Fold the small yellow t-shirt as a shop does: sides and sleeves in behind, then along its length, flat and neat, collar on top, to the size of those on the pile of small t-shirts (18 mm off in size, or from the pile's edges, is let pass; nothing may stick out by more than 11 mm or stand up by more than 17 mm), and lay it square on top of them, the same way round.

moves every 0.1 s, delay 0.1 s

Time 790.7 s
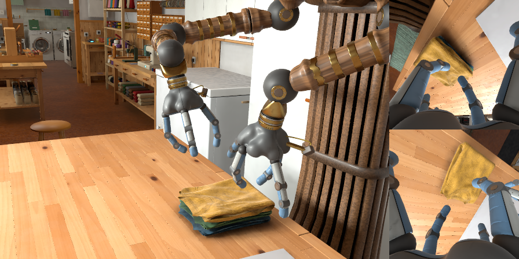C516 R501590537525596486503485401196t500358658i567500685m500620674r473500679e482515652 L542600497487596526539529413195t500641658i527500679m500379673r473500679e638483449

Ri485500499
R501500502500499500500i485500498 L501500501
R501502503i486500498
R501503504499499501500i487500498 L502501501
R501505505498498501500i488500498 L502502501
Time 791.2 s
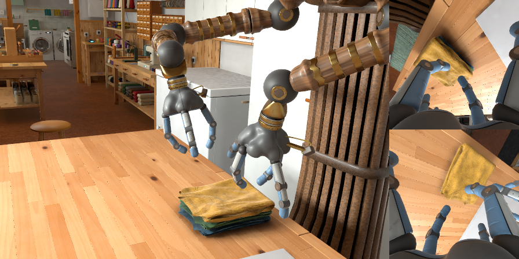C516 R501591538525596486504485401196t500358658i546500683m500620674r473500679e482516652 L542601497488596526539529413195t500641658i527500679m500379673r473500679e638483449

R501507506498497502500i489500498 L502502500
R502508508498497502500i489500498 L502503500
R502510509498496502500i489500498 L503504500
R502512509497496503500i491500498 L503505500
R502513509497496503500 L503506499
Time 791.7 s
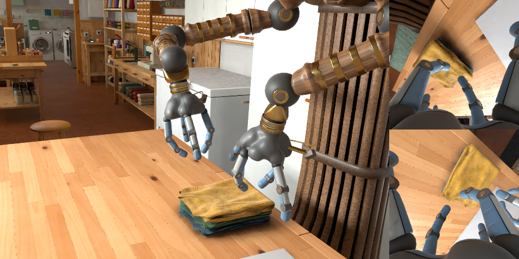C516 R502596541522596484512481403196t500358658i530500680m500620674r473500679e482519657 L543603496488596526539529413195t500641658i527500679m500379673r473500679e639485449

R502514510497495503500 L503507500e498506500
R503514509497494504500 L503508500e497506500
R503514509497495504500 L502508500e497506500
R502513508497495503500 L502508500e497508500
R502514507497495503500 L502508500e498509500
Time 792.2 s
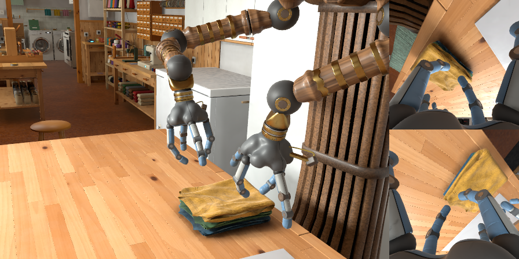C516 R503604546518596480523476406196t500358658i527500679m500620674r473500679e483523663 L544608496488596526539529413195t500641658i527500679m500379673r473500679e639488448

R502513507497495503500 L502508500500500500500e495508501
R502513506497495504500e502507506 L502509501
R502513505497495504500e503506505 L502509501
R502513504497494503500e503505505 L502509500500500500500
R502514504496495503500 L502510501
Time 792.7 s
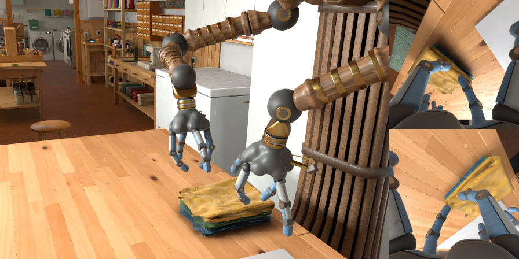C516 R504612548514596476534473410196t500358658i527500679m500620674r473500679e484527667 L545613495488596527539529413195t500641658i527500679m500379673r473500679e638490449

R500512503497495503500 L501509501
R501512502498497502500 L501510502
R501513501499499501500 L500510501
R501513500 L500511501
R501512500 L501511502
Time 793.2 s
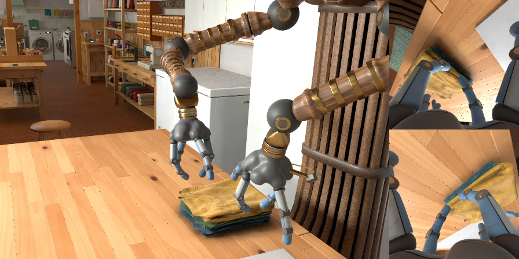C516 R504619548513596474539471413196t500358658i527500679m500620674r473500679e486531669 L545619495488596527539529413195t500641658i527500679m500379673r473500679e637495449

R501511500500500501500 L501511502
R501510500 L500510502
R501509500 L499509503
R501507500 L500508503
R501505500 L500506502
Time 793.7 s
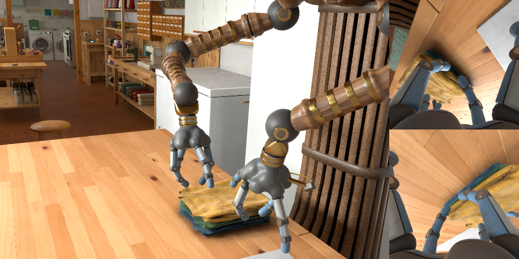C516 R504625547512596474540471413196t500358658i527500679m500620674r473500679e487534668 L545624496488596527539529413195t500641658i527500679m500379673r473500679e636499449

R501504500 L500505501
R501503500 L501503501
L501502502e495501501
R501500501e499499497
Re499498497
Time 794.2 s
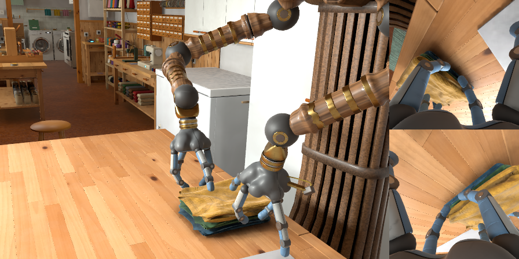C516 R504626547512596474540471413196t500358658i527500679m500620674r473500679e487535667 L545626496488596527539529413195t500641658i527500679m500379673r473500679e635500449

hold
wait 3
R501500500 L500500502
R501501499 L499500502
R501501498 L499500503
R502500498 L499499503
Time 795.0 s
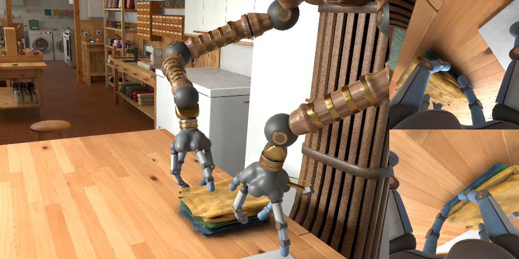C516 R504627546512596474540471413196t500358658i527500679m500620674r473500679e487535666 L544626497488596527539529413195t500641658i527500679m500379673r473500679e635500449

L499499503
R502499499 L500499503
R502499499 L500500504500500499500
R502500499 L499500504
R502499498 L499499503
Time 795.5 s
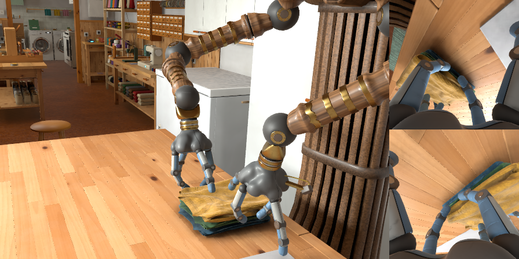C516 R505627545512596474540471413196t500358658i527500679m500620674r473500679e487535665 L543626498489596527540529413195t500641658i527500679m500379673r473500679e633500450

L499498503
R502498499 L499498503
R502498499 L500498504
R502498498 L500498504
R502499499
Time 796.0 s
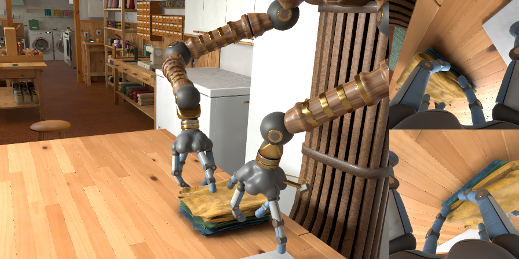C516 R505626544512596474540471413196t500358658i527500679m500620674r473500679e487535664 L543626499489596527540529413195t500641658i527500679m500379673r473500679e632500450

R502499499 L499499503
R502498499 L499498503
R502498498 L500498504
R502498498 L500498504
R502499499 L499499503
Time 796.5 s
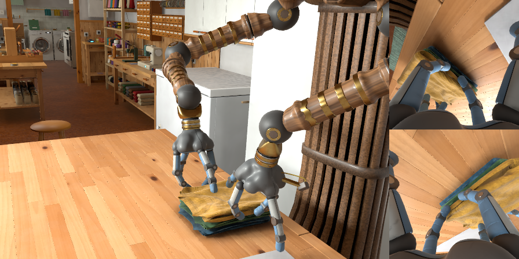C516 R506625543512596474540471413196t500358658i527500679m500620674r473500679e487535662 L542625500489596527540529413195t500641658i527500679m500379673r473500679e632500450

R502499499 L499499503
R502499498 L500500504
R502500498 L500500504
R502500498 L500499503
L499499503
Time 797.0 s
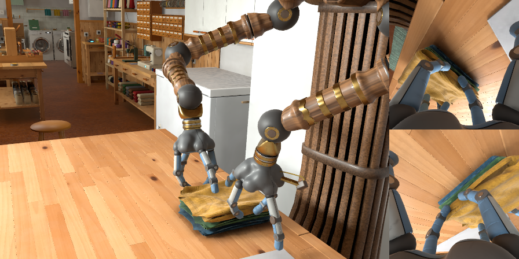C516 R507625541512596474540471413196t500358658i527500679m500620674r473500679e487535661 L542625501489596527540529413195t500641658i527500679m500379673r473500679e631500450

R501499499
hold
hold
R501500501
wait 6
R500500502 L501499501
R500500503 L502499500
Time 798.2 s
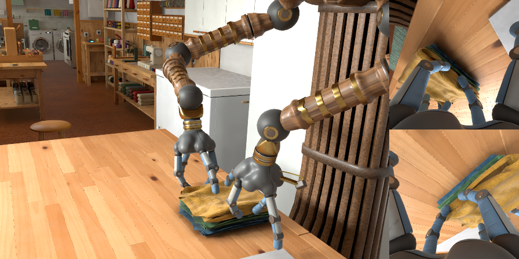C516 R507625541512596474540471413196t500358658i527500679m500620674r473500679e487535661 L541625502489596527540529413195t500641658i527500679m500379673r473500679e631500450

R499499504499501500500 L502499499500500501500
R499499504 L502499498
R499499505 L503499498
R499499505 L503499498e499499500
R499499504 L502499498
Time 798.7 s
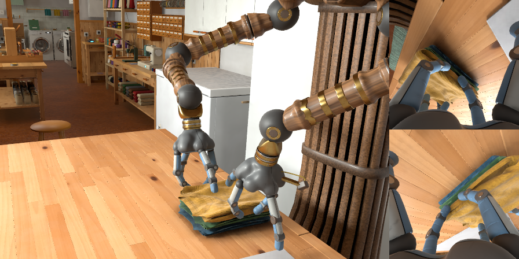C516 R506625542512596473539470413196t500358658i527500679m500620674r473500679e487535663 L542625501488596527539530413195t500641658i527500679m500379673r473500679e632500450

R499499504e499498501 L502499498
R499499505e499497501 L502499497
R499499505e499498502 L503499497
R499498505 L503498498
R498496505 L502496498
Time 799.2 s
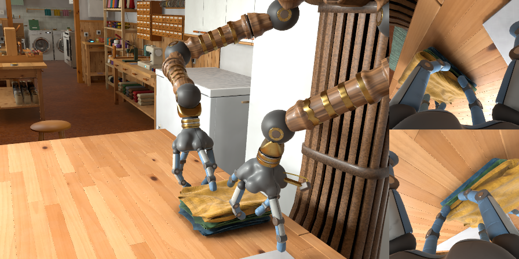C516 R505625544512595473539470413196t500358658i527500679m500620674r473500679e487534665 L543625499488596527539529413195t500641658i527500679m500379673r473500679e634499450

R498495505 L502494497
R499494505 L502493497
R499492505 L502492497
R498491505 L503491497
R499491505500500499500 L503491497
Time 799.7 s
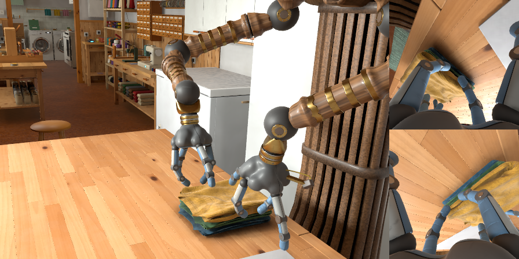C516 R504621546512596473539470413196t500358658i527500679m500620674r473500679e486532668 L544621497488596527539529413195t500641658i527500679m500379673r473500679e636497449

R500493504 L502493498
R500496502 L501496500
R499498501 L501498501
hold
hold
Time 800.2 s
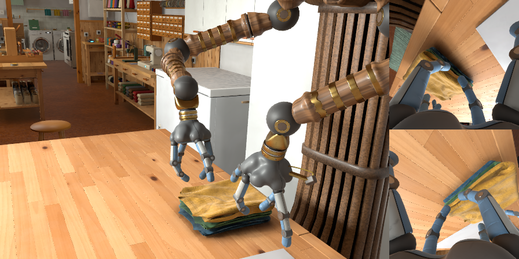C516 R504619547513595473539470413196t500358658i527500679m500620674r473500679e486531669 L545619496488596527539529413195t500641658i527500679m500379673r473500679e638496449

hold
R501498502 L501498500t500471519i578500503m500511505r423500503
R502497502 L501497499i619500479r381500479
R502496502 L501496498t500474516e499497500
R502494502 L502494496i549500477e499495500
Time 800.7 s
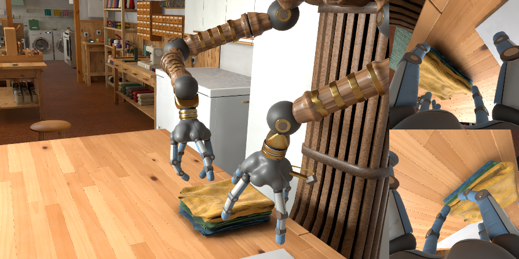C516 R504618548512595473539470413196t500358658i527500679m500620674r473500679e486531669 L545618494488596527539530413195t500612678i637500665m500389678r363500665e638495449

R502492502 L503491494t500496502i515500489r484500488
R504490502 L503489494i506500494r495500496
R505488503500499501500 L503487493
R505487504 L502485491
R506487504 L501484492
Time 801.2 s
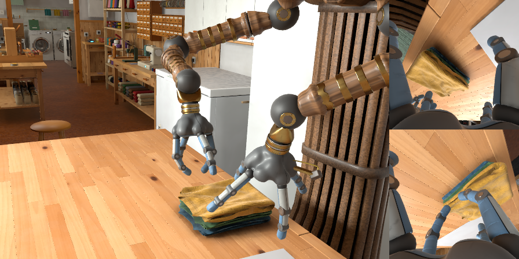C516 R506612549512596473540471413196t500358658i527500679m500620674r473500679e485528670 L546612490488596527539529413195t500610679i645500658m500390678r354500658e642491448

R507488504 L500484494
R508488504e497492498 L498484496e498491500
R508488503501500500500 L497483498499500500500
R509488503 L496483498
R510489503501500500500 L496484498
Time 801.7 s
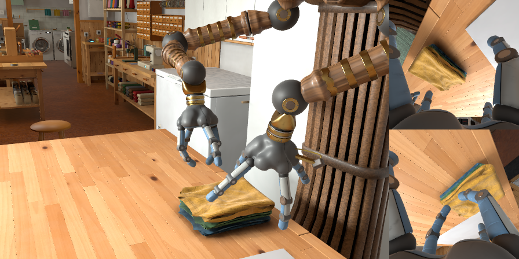C516 R510606550512596474540471413196t500358658i527500679m500620674r473500679e484524670 L545603487488596526539529413195t500610679i646500657m500390678r354500658e643485448

R510489502 L495484499499500499500
R511489501501500501500 L494484499
R512490502 L494484498e492490502
R514490502501500500500 L494484499499500500500e493490502
R514490501 L494483500e492494502
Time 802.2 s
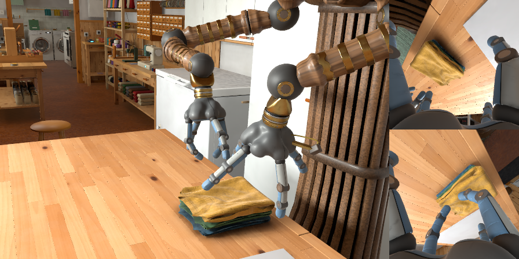C516 R516600551510596476540474412196t500358658i527500679m500620674r473500679e483522669 L541594486489596524540527412195t500610679i646500657m500390678r354500658e641479449

R515490500501500500500 L493484500499500500500e492493502
R516491500 L493484500
R516491500 L492484501499501500500
R515492501501499500500 L492485501
R513494501 L493488501499500499500
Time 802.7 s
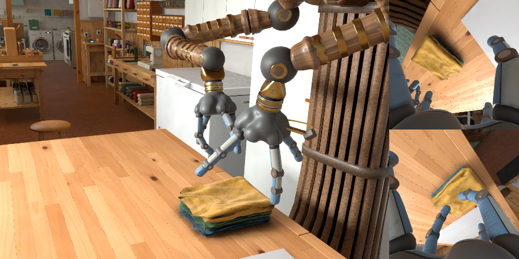C516 R524595550510597477540475412196t500358658i527500679m500620674r473500679e482520665 L537586485489597523539525411195t500610679i646500657m500390678r354500658e638475450

R511495501 L495490501
R508496501 L496492502
R506497501500500501500 L497495502
L499497501
R502499501500500500500 L500498501
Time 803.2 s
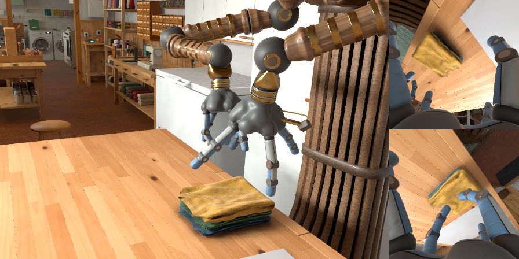C516 R528594550509597478540476412196t500358658i527500679m500620674r473500679e482519662 L535583485490597522540525412195t500610679i646500657m500390678r354500658e637473450

hold
R501500501
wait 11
Lt500511495i499500501m500502500r496500495
Lt500518490i489500509m500515505r505500504
Lt500520488i488500510m500515504r512500510
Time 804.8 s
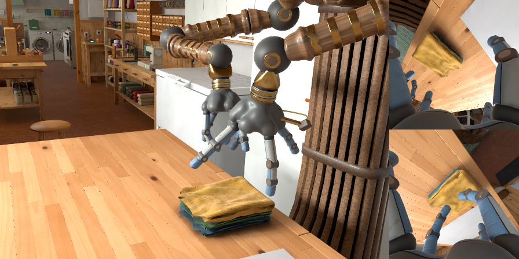C516 R528594550510597478540476412196t500358658i527500679m500620674r473500679e482519662 L535583485490597523540525412195t500616676i645500658m500392679r353500656e637473450

Lt500519487i487500509m500515504r512500510
Lt500516487i487500509m500512502r513500509
Lt500511491i487500508m500511501r513500509
Lt500504496i486500508m500509501r513500508
Li486500507m500507500r514500508
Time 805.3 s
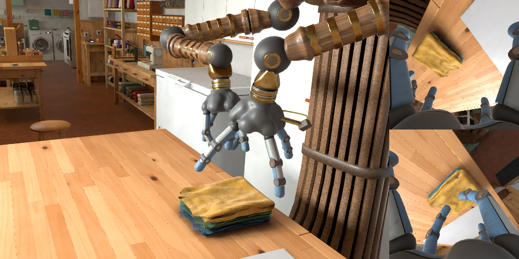C516 R528594550510597478540476412196t500358658i527500679m500620674r473500679e482519662 L535583485490597523540525412195t500642658i625500672m500413683r371500670e637473450

Li486500506m500506500r514500507
Li486500506m500505499r514500506
Li485500505m500505499r514500506
Li485500505m500505499r515500505
Li485500504m500505499r515500505
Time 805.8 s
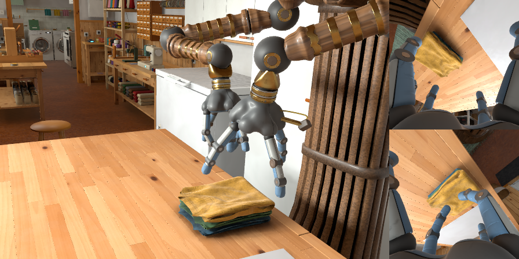C516 R528594550510597478540476412196t500358658i527500679m500620674r473500679e482519662 L535583485490597523540525412195t500641658i603500682m500422683r392500681e637473450

R501500501500501500500 Li485500503m500505499r515500504
R502500501500502500500 L501500501i485500503m500505499r515500503
R503500500500503500500e500500497 L502501501i485500502m500505499r515500503
R503501500500505500500e500500497 L502502501i485500502m500505499r515500502
R505502500500506500500 L503503500i485500501m500505498r515500502
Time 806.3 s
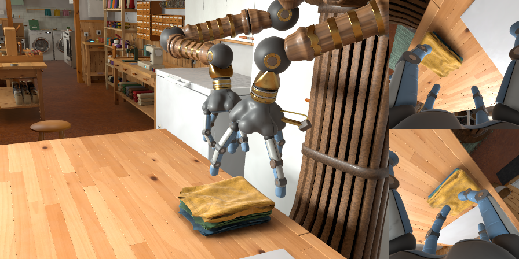C516 R528594550509597477537476410196t500358658i527500679m500620674r473500679e482519661 L535583485490597523539525412193t500642658i581500686m500429681r415500686e637473450

R506502500500508500500 L504504500i485500500m500504498r515500501
R507503499500510500500 L504505500i485500500m500504498r515500500
R508504499499511500500 L504506501i485500499m500502499r515500500
R509504499499513500500 L504507501i485500499r515500499e500506499
R510504499500515500500 L505507501501500501500i485500498r515500499e501506499
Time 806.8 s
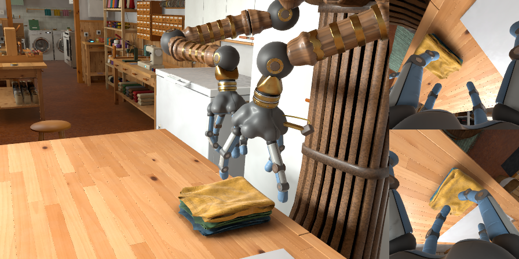C516 R532596549505597476520475405196t500358658i527500679m500620674r473500679e483524659 L537586485490597523539525412187t500642658i558500686m500435679r437500687e638475450

R510505498500515500500 L505507501i485500497r515500498e501506499
R511506497500516500500 L505508501i485500497r515500497e500507499
R510506498500516501500 L505509501i486500496r515500497e500508499
R510506499499516501500 L504509501501500500500i486500496r514500496e500508499
R509505499499516500500 L504508503i489500496r513500496e500508499
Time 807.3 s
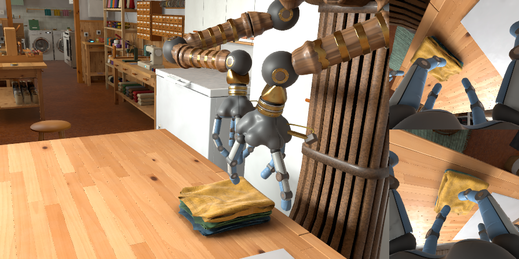C516 R537599547497597475491475404196t500358658i527500679m500620674r473500679e486532653 L539591485489597524539526412187t500642658i536500682m500435679r460500684e640478449

R508505499500516500500 L504508503r509500496
R508506498500516500500 L504508503r507500497
R509506498500516500500e507512487 L504508503501499501500
R508506499500516501500 L504509503r502500499
R507506499500516501500 L504509503
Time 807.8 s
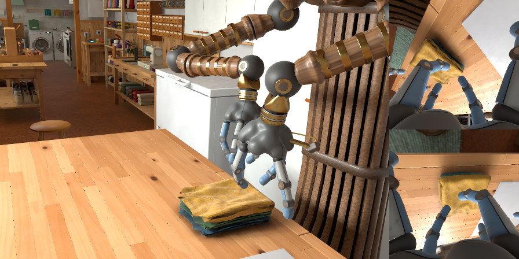C516 R541603545489597478459475412196t500358658i527500679m500620674r473500679e490539647 L541596486488596526540528413187t500642658i528500679m500435679r472500679e642482448

R507506499499516500500 L504509504
R506506500499516500500 L504508504500500500500
R506507500500516500500 L503509506
R505507500500515500500e509512488 L502509508e495506500
R504506499500515501500e508511489 L501509510e492505501
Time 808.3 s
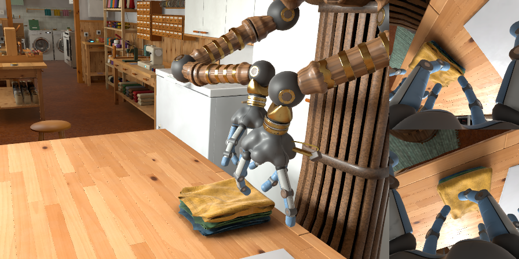C516 R544606544484597481436475427196t500358658i527500679m500620674r473500679e496548641 L543601487488596526540529413187t500642658i528500679m500435679r473500679e641485448

R504506500500516501500e510513490 L499509513e491506501
R504507500499516500500e511513492 L498509516e489507501
R503507500499516500500 L497509518e486507502
R502506501500516500500 L497509518500500500500e487507502
R502507501500515500500e505504491 L496509518e487509502
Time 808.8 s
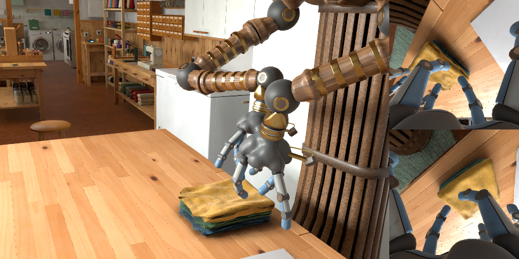C516 R545610544478597487417475450196t500358658i527500679m500620674r473500679e502555637 L542607495488596526540528413187t500642658i528500679m500435679r473500679e636487449

R501507501500509501500e498494492 L496509516e487509502
R500507501500504501500e496491495 L497509514e488508502
R500507502e497495499 L498509512e490508502
R501507502 L498509511e490509502
R501507502 L499509508e493508501
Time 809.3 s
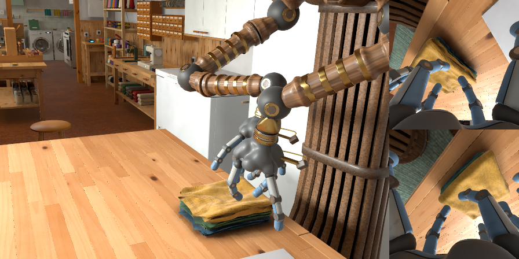C516 R545614544476597490412474461196t500358658i527500679m500620674r473500679e501553635 L540613502488596526540529413187t500642658i528500679m500435679r473500679e631491450

R501507501 L500508505
R500508501 L500508504
R500508501 L500508504
R500507501 L500508503
R500507501 L500508503
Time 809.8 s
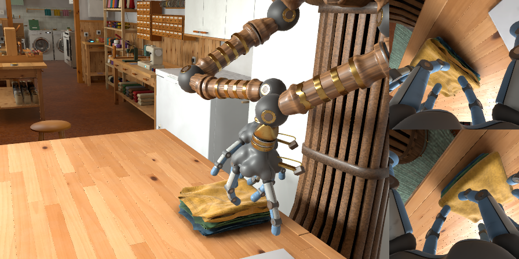C516 R545618544476597490412474461196t500358658i527500679m500620674r473500679e502555636 L540617504488596526540529413187t500642658i528500679m500435679r473500679e629494450

R500507502 L500507503
R501506502 L500506503
R501505502 L500505502
R500505501 L500504502
R500504501 L500502502
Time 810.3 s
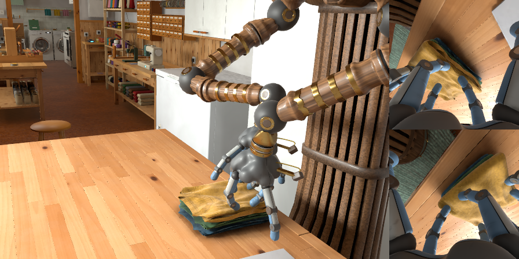C516 R546622544476597490412474461196t500358658i527500679m500620674r473500679e503557636 L539621504488596526540529413187t500642658i528500679m500435679r473500679e628497451

R500502501 L500502501
R500501501
R500501501 L501501502
hold
hold
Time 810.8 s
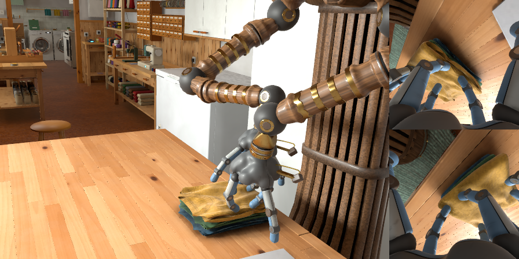C516 R545623544476597490412474461196t500358658i527500679m500620674r473500679e503557636 L539622504488596526540529413187t500642658i527500679m500435679r473500679e628498451

L500499501
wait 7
R501501502
R501502502
Re499498501
R500501501
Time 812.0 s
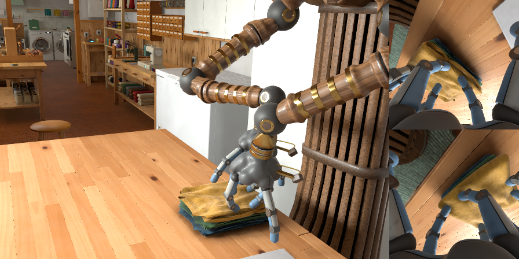C516 R546623544476597490412474461196t500358658i527500679m500620674r474500678e503557637 L539622504488596526540529413187t500642658i527500679m500435679r473500679e628498451

R500501501
hold
R500501502
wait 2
R501498501 L501498501
R501496501 L501495501
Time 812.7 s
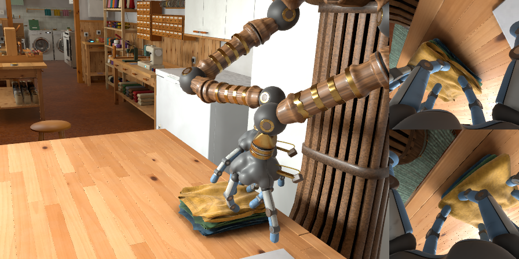C516 R546623544476597490412474461196t500358658i527500679m500620674r474500678e503557636 L539622504488596526540529413187t500642658i527500679m500435679r473500679e628497451

R500492502 L501491500e499494500
R500488502499499500500 L501488499
R500486502 L501487499
R500486502e496493498 L501486499
R500486501e496493497 L501486499
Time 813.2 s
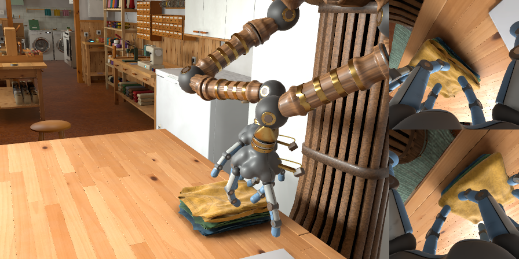C516 R545617544476597489412474460196t500358658i527500679m500620674r473500679e501555636 L540616503488596526540529413187t500642658i527500679m500435679r473500679e630493450

R500487501e497494497 L501487499
R500487502e497495498 L501487499
R500487502 L501487500501500500500
R500490502 L501490500
R500494501 L501494500
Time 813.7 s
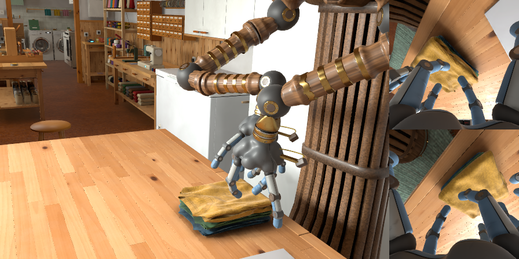C516 R545611544476597489412474460196t500358658i527500679m500620674r473500679e500552635 L540609502488596527540529413187t500642658i527500679m500435679r473500679e632489450

R500497501
hold
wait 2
Rt500521515i538500508m500490505r462500508 L500499501t500485510i538500508m500475500r462500508
R500499502500499499500t500529519i613500483r387500484 L501498500t500455521i613500484m500469500r387500484
R499498502500497499500t500528517i607500481 L502497498t500467518m500468500
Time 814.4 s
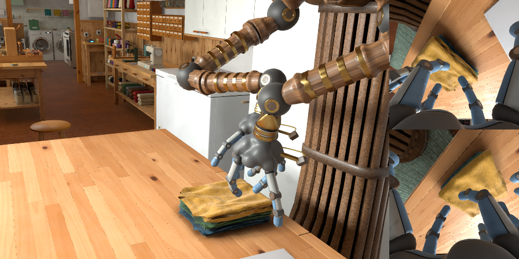C516 R545610544477597489412474459196t500375671i567500688m500614677r433500688e500552635 L540609502488596527540529413188t500624670i568500688m500417680r432500688e633489450

R498497502500496500500m500496502 L502496497t500483509m500476499
R497496503500495500500 L502495495t500503502i522500486m500483499
R496495503500494500500i512500490r487500490 L503494493i507500494r493500494e502497500
R495494503500492500500e492490506 L504493491i506500495r494500495e504495499
R494493504500491500500e491487508 L505491490
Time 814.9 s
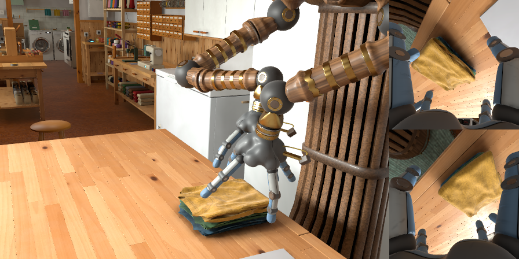C516 R544608545478597487416475451196t500390679i642500661m500610679r357500660e497549638 L541607498488596527539529413195t500610679i639500664m500390678r361500664e636487449

R493493504500489500500e491486510 L505490489i505500496r492500493
R493493504500488500500e490487511 L505491489i505500496r495500496
R491491505500488500500 L505489488
R491491505500487500500 L505489487
R491491504500486500500 L504489489i502500498
